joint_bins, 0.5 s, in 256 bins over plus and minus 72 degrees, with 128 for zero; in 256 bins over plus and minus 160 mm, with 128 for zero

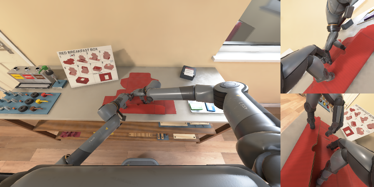R joints 64 38 -93 87 72 -22 1, 566 15 15, 2 2 -100, 39 92 3, 96, tips 17 -16 120, 29 106 123, 6 113 123, -18 107 121. L joints -6 30 -37 115 -7 -37 31, 509 89 71, 34 -15 -93, -85 37 -38, 42, tips 18 -15 124, 26 -72 125, 6 -75 125, -15 -70 121. Torso joints 721. Base. Head 0 52. Camera 123 -1 669, 62 0 -79, 0 -100 0

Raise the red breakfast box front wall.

128 128 128 128 128 128 128 242 129 131 128 128 128 128 128 122 128 128 128 128 128 128 128 128 128 128 128 71 128 128 128 128 128 128 128 128 128 128 128 128 128 128 128 128 128 128
